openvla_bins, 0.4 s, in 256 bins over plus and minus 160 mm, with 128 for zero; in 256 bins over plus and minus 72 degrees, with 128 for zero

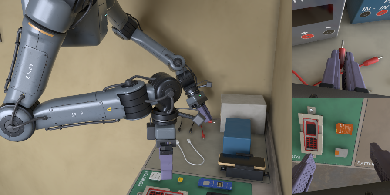R 50 175 866, 3 95 32, 1 32 -95, 94. L 278 95 1485, 49 87 -6, -57 26 -78, 11. Base. Camera 623, -3 -95 -31

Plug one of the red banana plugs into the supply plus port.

128 128 128 128 128 128 255 127 117 160 127 99 119 0 128 128 128
